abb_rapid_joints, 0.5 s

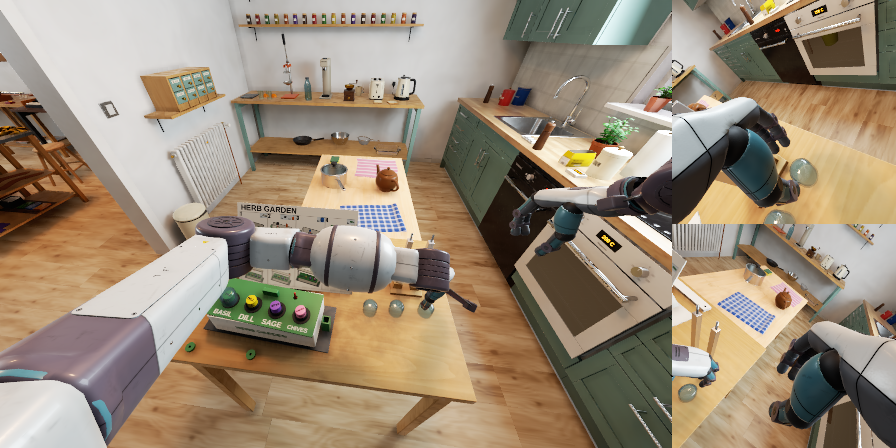R joints 109 85 -90 122 74 -60 31, 597 -404 343, 0 0 -100, 98 18 0, 45, tips 21 25 153, 34 90 155, 9 91 155. L joints 83 14 -94 105 33 -70 66, 572 -233 99, 0 1 -100, -84 55 1, 54, tips 21 -20 153, 33 -96 154, 9 -95 155. Torso joints 529. Base. Camera 162 9 713, 75 9 -65, 12 -99 0
T_ROB_R: MoveAbsJ [109.0,84.8,-90.3,122.2,73.8,-59.9,31.3], vmax, fine, tool0;
T_ROB_R: g_MoveTo 45.4;
T_ROB_R: Set_thumb [21.4,24.8,153.4];
T_ROB_R: Set_index [33.6,90.3,154.9];
T_ROB_R: Set_middle [9.3,90.7,154.9];
T_ROB_L: MoveAbsJ [83.1,13.5,-93.5,104.6,33.5,-70.2,65.9], vmax, fine, tool0;
T_ROB_L: g_MoveTo 54.5;
T_ROB_L: Set_thumb [21.3,-20.5,153.3];
T_ROB_L: Set_index [33.5,-95.6,154.3];
T_ROB_L: Set_middle [9.3,-95.1,154.5];
Set_torso [528.6];
Set_base [0.0,0.0,0.0];

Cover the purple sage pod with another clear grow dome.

T_ROB_R: MoveAbsJ [109.0,84.9,-90.4,122.1,73.9,-59.8,31.2], vmax, fine, tool0;
T_ROB_R: Set_thumb [21.3,24.9,153.4];
T_ROB_R: Set_index [34.0,90.9,154.9];
T_ROB_R: Set_middle [9.3,90.6,154.9];
T_ROB_L: MoveAbsJ [81.2,12.7,-94.1,102.2,31.2,-68.4,65.9], vmax, fine, tool0;
T_ROB_L: Set_thumb [21.1,-20.5,153.3];
T_ROB_L: Set_index [34.0,-95.7,154.8];
T_ROB_L: Set_middle [9.2,-94.9,154.5];
Set_base [0.0,0.1,0.0];
